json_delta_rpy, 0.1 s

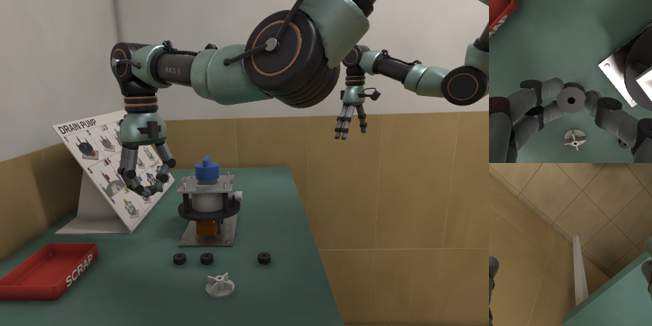R 494 -284 175, 0 0 -100, 0 100 0, 126, tips 0 -75 146, 12 74 147, -12 74 147. L 548 414 151, 0 1 -100, 1 -100 -1, 16, tips 0 20 145, 12 -14 147, -12 -13 146. Base. Camera -32 699 349, 71 -66 -24, -69 -72 -3

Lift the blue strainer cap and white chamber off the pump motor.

{"right": {"position": {"x": 0.2, "y": 0.4, "z": 0.0}}, "left": {"position": {"x": -5.3, "y": 5.9, "z": -18.9}, "rotation": {"roll": 0.0, "pitch": 0.0, "yaw": -0.3}, "grip": 0.01}}
